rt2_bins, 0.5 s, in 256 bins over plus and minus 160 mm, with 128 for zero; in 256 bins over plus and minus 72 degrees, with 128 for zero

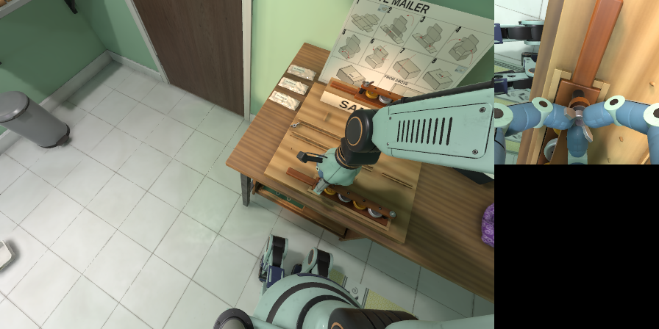R 282 76 76, 0 0 -100, 91 -42 0, 8, tips 0 -11 132, 12 8 133, -8 6 132. Base. Camera 36 228 615, 39 12 -91, 29 -96 0

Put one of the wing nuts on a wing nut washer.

0 127 130 128 128 127 24 255 128 128 128 128 128 128 128 128 128 128 128 128
